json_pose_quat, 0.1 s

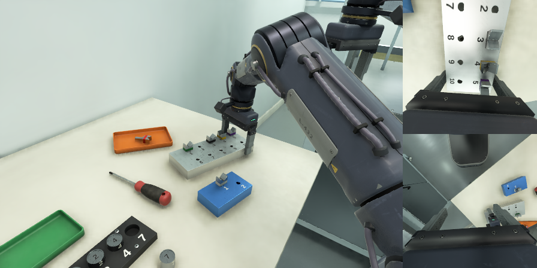R 445 -27 277, 0 0 -100, 0 100 0, 110. L 640 95 20, 0 0 -100, 97 22 0, 100. Camera 56 470 444, 79 -34 -50, -37 -93 4
{"right": {"position": [0.445, -0.027, 0.277], "rotation": [0.001, 0.000, -1.000, 0.001], "gripper": 0.110}, "left": {"position": [0.640, 0.095, 0.020], "rotation": [0.002, -0.623, -0.782, 0.000], "gripper": 0.100}}

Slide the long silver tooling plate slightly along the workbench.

{"right": {"position": [0.445, -0.028, 0.277]}, "left": {"position": [0.641, 0.094, 0.021], "rotation": [0.002, -0.629, -0.777, -0.001], "gripper": 0.110}}
